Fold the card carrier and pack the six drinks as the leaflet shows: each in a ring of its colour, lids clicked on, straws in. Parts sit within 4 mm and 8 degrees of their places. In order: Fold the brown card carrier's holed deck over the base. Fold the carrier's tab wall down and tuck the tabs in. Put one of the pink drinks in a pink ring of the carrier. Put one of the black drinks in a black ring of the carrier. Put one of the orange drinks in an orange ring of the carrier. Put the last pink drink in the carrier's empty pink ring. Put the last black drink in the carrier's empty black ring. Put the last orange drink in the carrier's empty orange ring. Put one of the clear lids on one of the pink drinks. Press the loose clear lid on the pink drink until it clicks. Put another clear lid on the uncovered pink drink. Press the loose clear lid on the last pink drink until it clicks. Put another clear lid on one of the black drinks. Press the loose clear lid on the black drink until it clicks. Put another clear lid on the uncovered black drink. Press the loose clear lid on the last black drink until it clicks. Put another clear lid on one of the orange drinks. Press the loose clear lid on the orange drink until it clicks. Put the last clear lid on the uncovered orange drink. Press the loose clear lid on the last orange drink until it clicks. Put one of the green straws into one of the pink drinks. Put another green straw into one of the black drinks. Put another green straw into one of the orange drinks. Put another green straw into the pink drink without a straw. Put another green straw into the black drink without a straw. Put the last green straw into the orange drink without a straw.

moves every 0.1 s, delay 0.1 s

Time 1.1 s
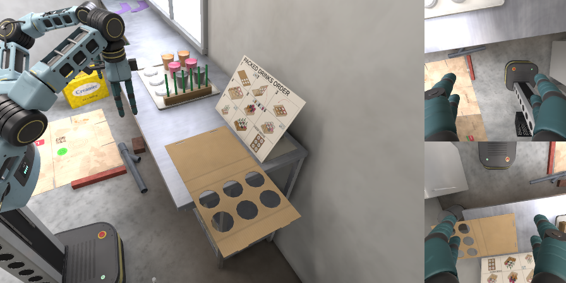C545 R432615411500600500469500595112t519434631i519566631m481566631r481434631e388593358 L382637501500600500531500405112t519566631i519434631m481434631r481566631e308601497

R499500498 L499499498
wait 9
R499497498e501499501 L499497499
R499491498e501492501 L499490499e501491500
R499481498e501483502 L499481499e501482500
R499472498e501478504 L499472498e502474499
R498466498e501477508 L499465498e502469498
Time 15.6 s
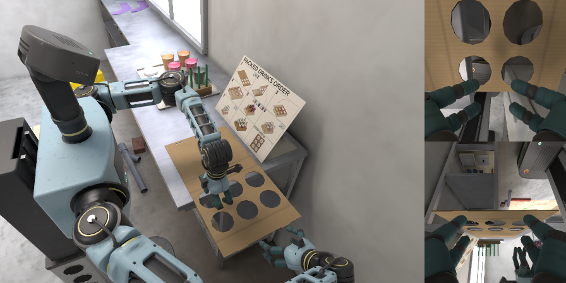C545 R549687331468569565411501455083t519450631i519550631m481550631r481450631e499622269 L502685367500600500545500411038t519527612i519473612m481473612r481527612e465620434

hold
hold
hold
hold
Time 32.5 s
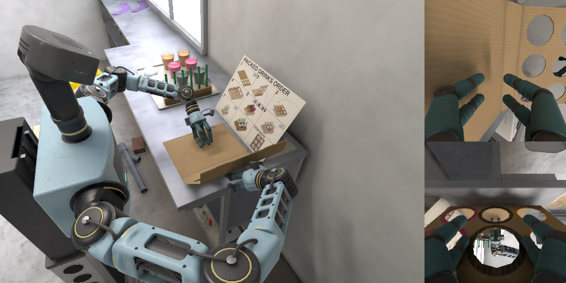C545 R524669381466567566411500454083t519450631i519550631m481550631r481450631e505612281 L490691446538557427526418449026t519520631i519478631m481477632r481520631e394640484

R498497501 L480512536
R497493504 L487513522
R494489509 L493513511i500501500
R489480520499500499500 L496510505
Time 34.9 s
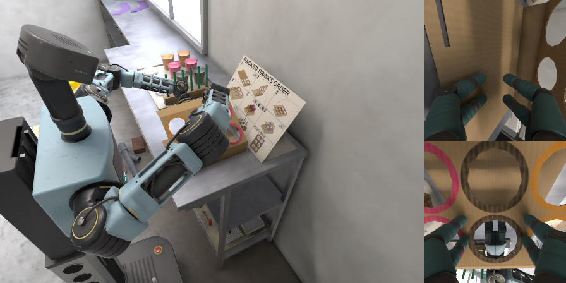C545 R491668445479589540411500454083t519450631i519550631m481550631r481450631e492598349 L483694460537559428527419447028t519520631i519476632m481476632r481520631e391638485

R498501499501500500500 L484493528517500508500i500498500m500496500
L481494534520500510500i500506498m500502499
L479494536521500511500i500508498m500508498
Rr500501500 L479493534522500512500m500509498
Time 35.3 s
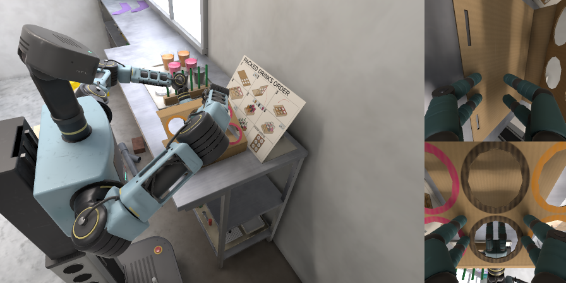C545 R491668445479589541411500454083t519450631i519550631m481550631r481450631e493598349 L478692469531573440533432435029t519520631i519474632m481472632r481520631e388633485

R499501499 L478491531522500512500i500505499m500507499
R499501499501500500500 L477488527521500511500
R499502500 L478484523517500509500
R497504502501500501500 L478473517512500506500
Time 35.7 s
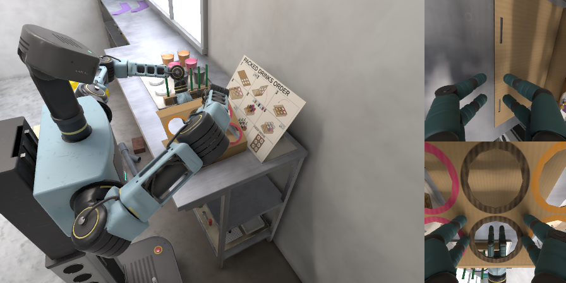C545 R491668445479589541411500454083t519450631i519550631m481550631r481450631e493598349 L471690479522588458540453421023t519520631i519480631m481480631r481520631e385629485

R496506505 L480461512507500504500
R494510509501500501500 L480449507504500502500
R493513511 L481444503
R492517512501500500500r500500499 L482451499
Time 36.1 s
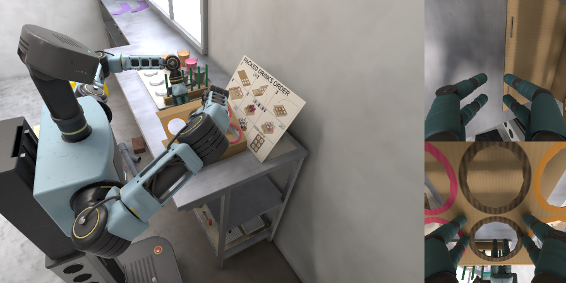C545 R490670447478588542411500454083t519450631i519550631m481550631r481451631e492601351 L465678484518592466542462418023t519520631i519481631m481480631r481520631e380624484

R492520513502500500500e497522513 L484463496
R492524514e498528513 L487478492498500500500
R491527514r500499500e498533513 L490489489497500499500
R492526512502501500500e496527513 L492496488496500499500
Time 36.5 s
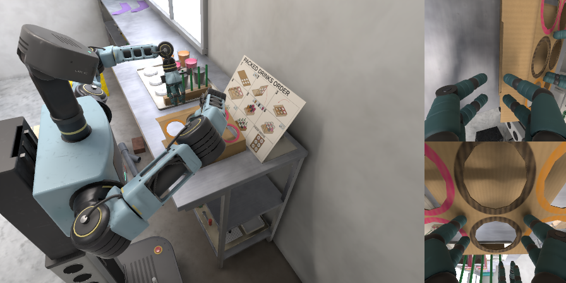C545 R487677452477588543411500454084t519450631i519550631m481550631r481451631e491608355 L460667483518592466542462418023t519520631i519481631m481480631r481520631e376620483

R494522509i500500499e495521511 L494498489496500498500
R496515505
R497508502501500500500
hold
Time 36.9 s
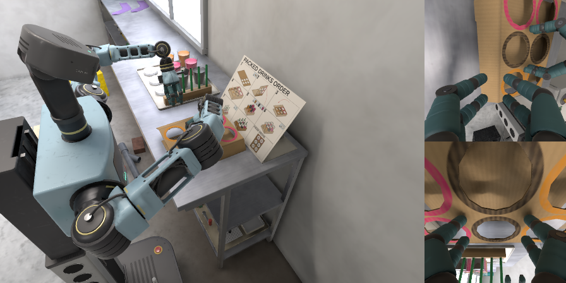C545 R486683455478587544411500454084t519450631i519550631m481550631r481450631e490613358 L458666480520591463542458419023t519520631i519481631m481480631r481520631e373619482

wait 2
Ri500500501
hold
Rt500500501
L500499497
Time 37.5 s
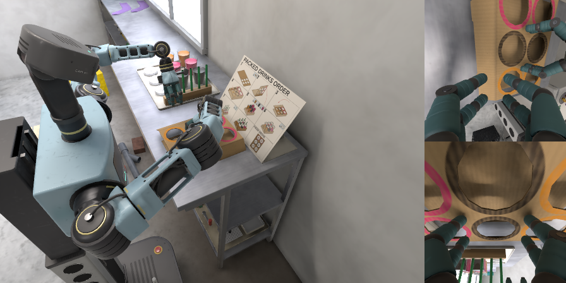C545 R486684455477587544411500454084t519450631i519550631m481550631r481450631e490614358 L459666480520591462542458420023t519520631i519481631m481480631r481520631e373619482

hold
hold
Rt500500499 L500500498
hold
